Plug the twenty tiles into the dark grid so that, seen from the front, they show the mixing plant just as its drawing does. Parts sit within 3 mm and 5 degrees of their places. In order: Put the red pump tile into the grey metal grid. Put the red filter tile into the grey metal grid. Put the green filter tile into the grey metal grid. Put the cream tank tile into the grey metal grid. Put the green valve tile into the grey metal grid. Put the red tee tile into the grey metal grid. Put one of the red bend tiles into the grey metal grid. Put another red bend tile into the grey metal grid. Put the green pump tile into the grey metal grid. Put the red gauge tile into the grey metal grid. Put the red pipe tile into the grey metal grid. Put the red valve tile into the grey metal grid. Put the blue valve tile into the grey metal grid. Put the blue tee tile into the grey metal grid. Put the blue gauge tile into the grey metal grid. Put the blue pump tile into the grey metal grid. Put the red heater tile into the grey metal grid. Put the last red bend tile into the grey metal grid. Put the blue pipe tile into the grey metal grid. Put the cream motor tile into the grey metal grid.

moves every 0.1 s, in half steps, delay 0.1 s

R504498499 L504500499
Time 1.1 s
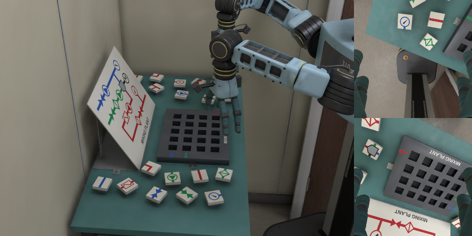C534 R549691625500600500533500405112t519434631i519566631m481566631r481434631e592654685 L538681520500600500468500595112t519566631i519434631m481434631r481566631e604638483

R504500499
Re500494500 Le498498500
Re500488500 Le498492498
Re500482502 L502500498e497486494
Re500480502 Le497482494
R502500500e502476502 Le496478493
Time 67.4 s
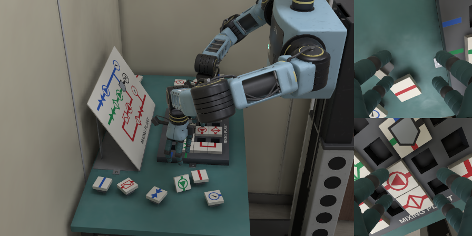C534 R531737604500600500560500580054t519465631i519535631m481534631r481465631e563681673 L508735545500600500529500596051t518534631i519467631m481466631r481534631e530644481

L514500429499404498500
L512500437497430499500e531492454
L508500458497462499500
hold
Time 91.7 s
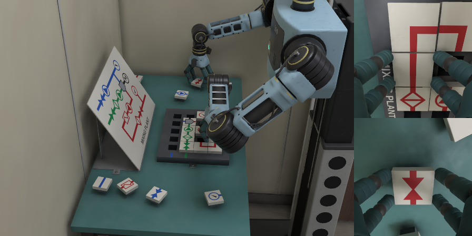C534 R529747690500600500584500446047t519469631i519532631m481532631r481469631e603671688 L540746584500600500400500509044t519530630i519470631m481470631r481530631e542685508

R509442460500496500500t500503500i500494499m500494499r500506500 L499478494t500504500i500496500m500496500r500504500
R514438429500494500500t500509498i500484496m500484496r500515497 L493460484
R520450400500488500500t500515496i500475492m500474492r500523493 L473456455500496500500t500503500m500498500
R523466382499484498500t500516496i500475492m500478493r500521493 L451462422500490500500
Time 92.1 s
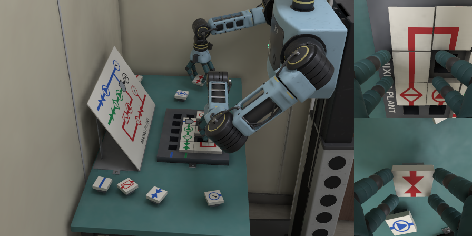C534 R530738682499600500585501448043t519470631i519530631m481523630r481477630e605669689 L539741583500600500400500508051t519533630i519466631m481466631r481533631e541684507

R525482374499478498500t500519495i500472491m500484494r500516494 L430474395500478500500m500499500r500501500
R525490369499474498500t500518496i500474492m500494499r500507498e484514496 L418486377500464500500t500501501
R525496369499472498500t500515497i500477494m500502502r500499502 L411494369500446500500
R525498369499472498500t500512498i500481496m500506503r500494503 L409496366498432501500
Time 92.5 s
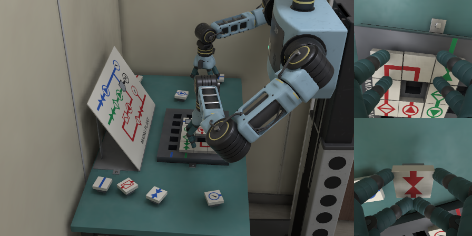C534 R534735661500600501591501459042t519471631i519530631m481507625r481493625e605669689 L527737565500600501400500493053t519535631i519466631m481465631r481534631e541680492

R525500369497472499500t500510498i500485497m500509503r500491503 L411498367498424501500
R525500369498472501500t500507499i500488498m500510503r500490503 L410498365498418501500
R526500368498472501500t500506499i500490498m500509503r500491503 L410500365498418501500
R526500368498472501500i500488498m500505502r500495502 L410500368498420501500
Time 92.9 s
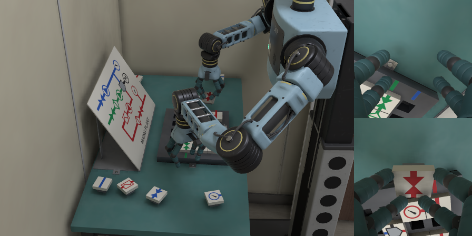C534 R538735639500600501597500475044t519471631i519531631m481515628r481484628e599676686 L511737542500600500414500450053t519535631i519466631m481465631r481534631e546676476

R524500372497476499500t500510498i500483496m500498499r500502499e449562446 L415502373500428500500
R522500377497480499500t500512498i500480496m500493498r500507498e435546453 L424504384500440500500
R519504398497486499500t500512497i500480495e435530462 L440510408498456501500
R517506423498490501500e448520471 L457516435499472503500
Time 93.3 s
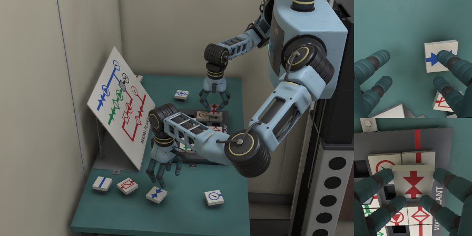C534 R542736615500600501599500490043t519471631i519530631m481514628r481486628e587688676 L495738519501600501444501417053t519535631i519466631m481465631r481534631e550672468

R510506454t500511498i500482496m500500501r500500499e468512482 L476512463
Rt500509499i500485497m500504501r500496501e483504491 L491506485499494503500
R504500495t500507499i500487498m500506502r500494502
Rt500507499i500489498m500506501r500494502
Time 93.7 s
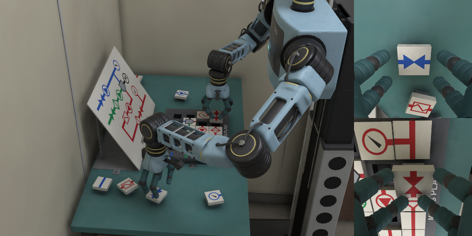C534 R543737609499600501600501492043t519471631i519530631m481515628r481485628e583689673 L491740515500600500449500414053t519535631i519466631m481465631r481534631e550672467

Rm500505501r500495501
Ri500487497m500501500r500498500
Rt500509498i500485497m500498499r500502499
Rt500512497i500481495m500494498r500506498
R501502502t500513497i500480495m500493498r500508498
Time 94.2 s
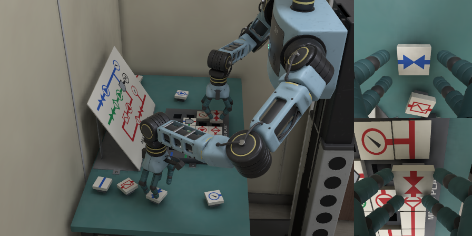C534 R543736609500600500600500492044t519471631i519531631m481518629r481481629e583689674 L491740515500600500449500414053t519535631i519466631m481465631r481534631e550672467

Rt500512497r500505498
Rt500511498i500481496m500498500r500502500
R503500501t500509498i500484496m500502501r500497501
Rt500508499i500486497m500505502r500495502
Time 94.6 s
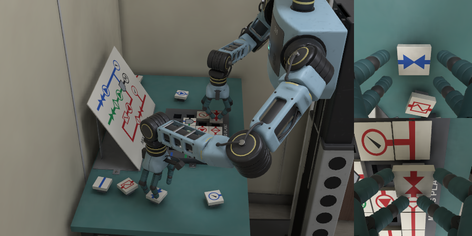C534 R543737609500600500600500492043t519471631i519531631m481512627r481487627e584689674 L491740515499600500449500414053t519535631i519466631m481465631r481534631e550672467

Rt500507499i500488498m500506502r500494502
Rt500506499i500489498m500506501r500494501
Rr500496501e507508491
Rt500508499i500486498m500500499r500500499e521518481
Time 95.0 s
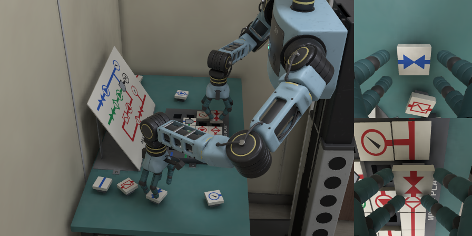C534 R543737609500600500600500492044t519471631i519531631m481519629r481481629e584689674 L491740515499600500449500414053t519535631i519466631m481465631r481534631e550672467

Rt500511498i500482496m500495499r500506499e535528470
Rt500513497i500478494m500491497r500509497e536528467
hold
Rt500512497i500482495m500497499r500502499
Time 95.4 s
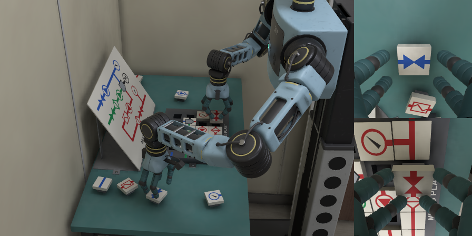C534 R543737609500600500600500492043t519471631i519530631m481514628r481486628e588693670 L491740515499600500449500414053t519535631i519466631m481465631r481534631e550672467

Rt500509498i500485497m500503502r500496502
Rt500507499i500488498m500507503r500493503
Rt500506499i500489498m500508502r500492502
Rt500505499i500490498m500507501
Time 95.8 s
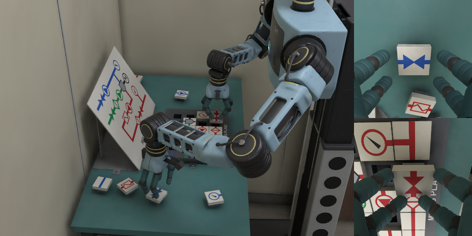C534 R543737609500600500600500492044t519471631i519531632m481517629r481483629e590694669 L491740515500600500449500414053t519535631i519466631m481465631r481534631e550672467

R503500501497500499500t500506499i500489498m500503501
R501504506475498501500t500509498i500486497m500498499r500502499e515466545
R501510509447498501500t500513497i500480495m500491497r500509497
R499508510445500502500t500515496i500477493m500488496r500512496
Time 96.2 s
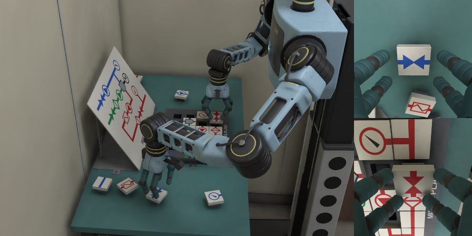C534 R543738609500599488600499493043t519471631i519531631m481517629r481482628e593689674 L491740515500600500449500414053t519535631i519466631m481465631r481534631e550672467

Rt500514497i500477494m500492498r500509498
Rt500512498i500480495m500498500r500502500
R500498500495500503500t500510498i500484496m500504502r500495502
Rt500507499i500487498m500508503r500492503
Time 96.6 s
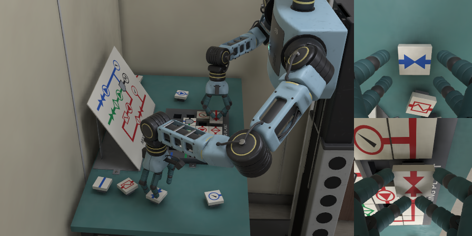C534 R542738610499596473600499493043t519471631i519530631m481511627r481489627e597684680 L491740515500600500449500414053t519535631i519466631m481465631r481534631e550672467

Rt500506499i500490498m500510503r500490503
Rt500505499i500491498m500509502r500492502
Rm500505501 L501504502
Rt500508498i500486497m500499499r500501499 L497516502499500498500
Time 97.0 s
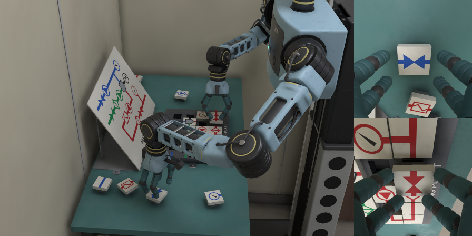C534 R543738610498596472600500493044t519471631i519531631m481520630r481480630e597684680 L491740515499600500449500414053t519535631i519466631m481465631r481534631e550672467

R500502500t500512497i500481495m500492497r500508497 L494528501
R500508500t500515496i500475493m500486495r500514495 L496534500
R500514500 L500532500
R503520501t500514497i500477494m500494498r500505498 L503526501
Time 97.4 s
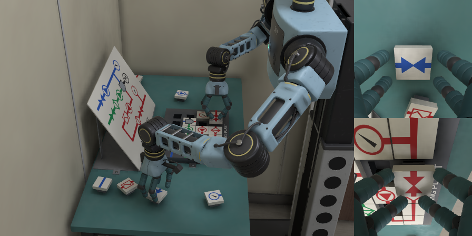C534 R542739610498596472600500493043t519472631i519531631m481512627r481488627e597684680 L490745515501600500449500414053t519535631i519466631m481465631r481534631e550673469

R503522501t500511498i500481496m500503502r500497502 L503518501
R503524501t500508499i500484497m500508503r500492503
R503520501t500507499i500487497m500510503r500490503
Rt500506499i500489498m500509502r500491502
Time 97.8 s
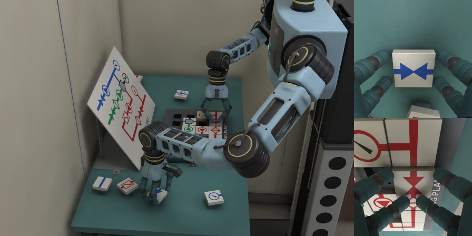C534 R542743610498596472600500493043t519471631i519531631m481513628r481487628e598684679 L490748515500600500449500414053t519535631i519466631m481465631r481534631e550674470

Rm500505502r500495502
Rt500509498i500485497m500499500r500501500
Rt500513497i500479494m500492497r500509497
Rt500515496i500477493m500489496r500511496
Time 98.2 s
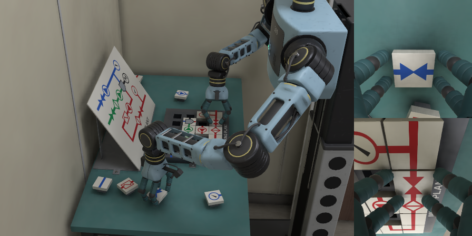C534 R542744610498596472600500493043t518471631i519530631m481517629r481483629e598685679 L490748515500600500449500414053t519535631i519466631m481465631r481534631e550675470

Rt500513497i500478494m500493497r500507498
Rt500512497i500481495m500499500r500501500
Rt500509498i500485496m500503501r500497501
Rt500504500i500494499m500502501r500499501
Rt500499500i500501500m500501500r500500499
Rt500497500i500502500m500502500r500498500
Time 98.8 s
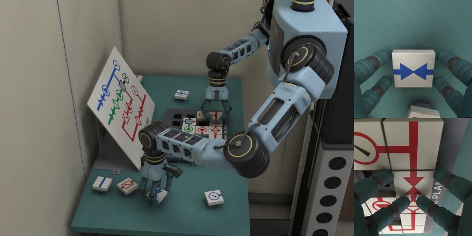C534 R542744610498596472600500493044t518471631i519531631m481512627r481488627e598685679 L490748515500600500449500414053t519535631i519466631m481465631r481534631e550675470

Rt500495500i500504500m500504500r500496500
Rt500488500i500512500m500520503r500479503
Rt500486500i500511500m500522504r500478504
Rt501487500i500504500m500520503r500480503
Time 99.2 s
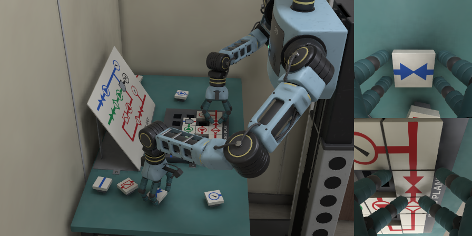C534 R543744610498596472600500493053t518466631i519535631m481517628r481483628e598685679 L490748515500600500449500414053t519535631i519466631m481465631r481534631e550675470

Rt501491500m500512502r500488502
Rm500507501r500493501
Rm500504500
Rt500499500i500499500
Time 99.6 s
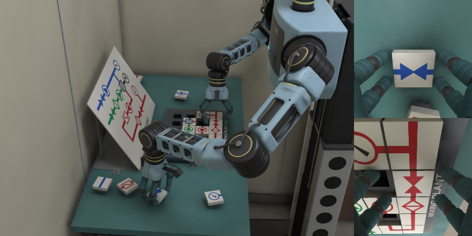C534 R543744610498596472600500493070t519454631i519540631m481537631r481463631e598685679 L490748515500600500449500414053t519535631i519466631m481465631r481534631e550675470

Rt500500499
Rt500501500r500499500
Rt500502500
Rt500502500
Rt500502500
Rt500503500
Rt500505500i500495500m500496500r500504500 Lt500495500i500505500m500505500r500495500
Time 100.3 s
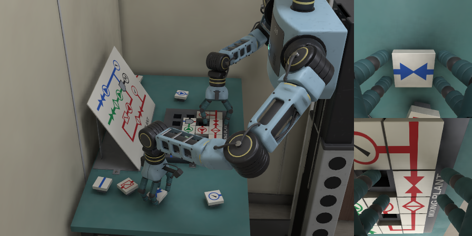C534 R542744610498596472600500493068t518455631i519540631m481539631r481461631e598685679 L490748515500600500449500414053t519535631i519466631m481465631r481534631e550675470

Rt500505500 L502500499
R502498499t500505500i500496500r500503500 L501494502t500495500i500505500m500505500
Rt500505500 L502476503500498500500t500495500i500505500m500505500r500495500
R502492503t500505500 L504456514t500495499i500507499m500507499r500493499
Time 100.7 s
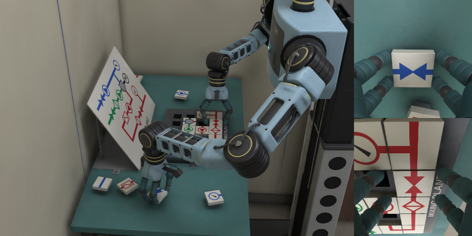C534 R542744610498596472600500493060t518459631i519536631m481536631r481464631e598685679 L490748515500600500449500414046t519531631i519469631m481468631r481531631e550674470

R503476510i500494499m500494500r500506499 L508446530500496500500t500489497i500517496m500517496r500483496
R504464530500502500500t500508499i500486498m500486498r500515498 L510446548500494500500t500483495i500526492m500526492r500475492
R508466568501504497500t500501500i500501500m500501500r500499500 L513456565500490500500i500526492m500526492
R510476603501510497500r500496500 L515470572500486500500r500476493e475502529
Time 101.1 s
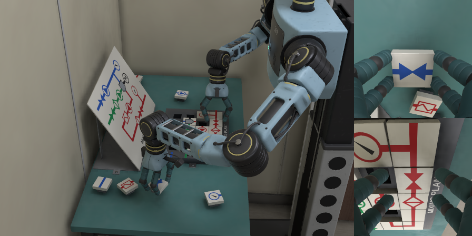C534 R543741612498596472600500492049t518465631i519531631m481530631r481469631e598683681 L491740519500600500451500413043t519529631i519470631m481470631r481529631e549673470

R514486629503520493500r500492501 L516480579500484500500t500485496
R514490633507534491500i500504500e517360560 L518488580500480500500
R511494633510552485500e551420523 L518492580500478500500
R513496635513570483500e593498480 L518496580502478499500
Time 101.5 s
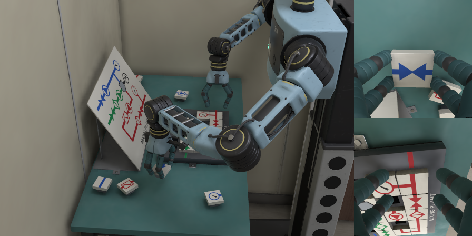C534 R545738632498597474598497481053t518465631i519535631m481534631r481466631e602661693 L494736533500600499459500409043t519529631i519470631m481470631r481529630e545674476

R517498641517588481500e615552448 L518498580503478501500
R520500647518598480500e604568436 L519498579501478502500
R521500646521604481500e574564437 L519498579501478502500
R519502642519606482500e546548452 L516500579500478500500
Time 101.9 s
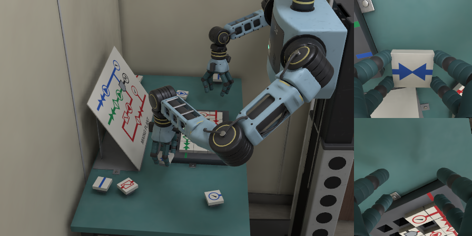C534 R547737659498598483573490433054t518465631i519535631m481535631r481465631e622667684 L497735548500600500474500404043t519529631i519470631m481470631r481529630e541678487

R518502640520604486500 L515500580502480499500
R518504636519598489500 L515500580500480500500
R518504631518586491500 L518500580501482502500
R517508618515570494500 L518502578501486502500
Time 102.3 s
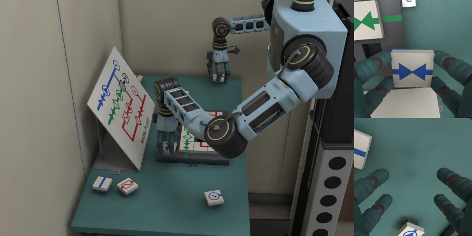C534 R549737681499600492528493404054t518465631i519535631m481535631r481465631e625671680 L499735561501600500484500401043t519529631i519470631m481470631r481529630e539679495

R514514594510548497500 L518504569501490502500
R511518566506532499500 L514506555
R506512534504516500500 L508504533
R504506511
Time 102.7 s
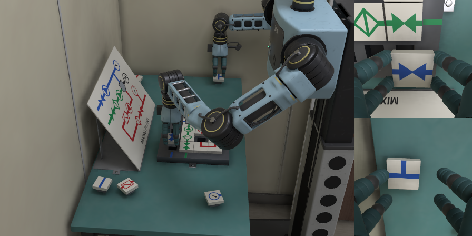C534 R551739699500600498495498400054t518465631i519535631m481535631r481465631e624673679 L502736573500600500492500400043t519529631i519470631m481470631r481529630e538680506

hold
hold
hold
hold
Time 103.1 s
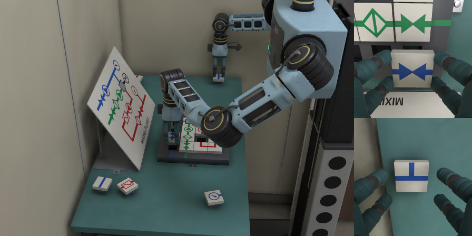C534 R552740700500600500492500400054t518465631i519535631m481535631r481465631e624673679 L502737575500600500492500400043t519529631i519470631m481470631r481529630e538681507

hold
R502498496
hold
hold
hold
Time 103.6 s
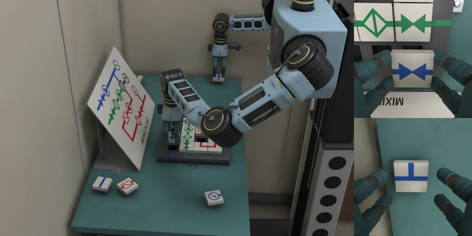C534 R552740700500600500492500400054t518465631i519535631m481535631r481465631e624673679 L502737575500600500492500400043t519529631i519470631m481470631r481529630e538681507

R501510497504502500500 L502514496500498500500
R501520497507504500500 L504528495
R499528498509504499500 L504536495
R501532502 L504534495
R503528501504500500500 L502532496
